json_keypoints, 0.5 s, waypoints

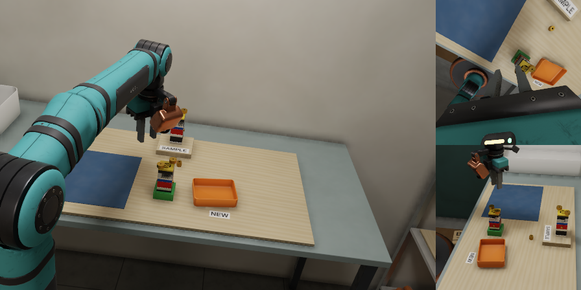R 607 22 1030, 0 1 -100, 85 -53 -1, 30. Camera -322 -348 1652, 83 15 -53, 26 -96 13
{"arm": {"points": [606.9, 21.2, 1149.6, 585.3, 35.6, 1029.8, 627.9, 9.3, 1029.4]}}

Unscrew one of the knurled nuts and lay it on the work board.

{"arm": {"points": [636.2, -48.3, 1101.6, 628.9, -24.3, 981.6, 643.5, -72.2, 981.6]}}
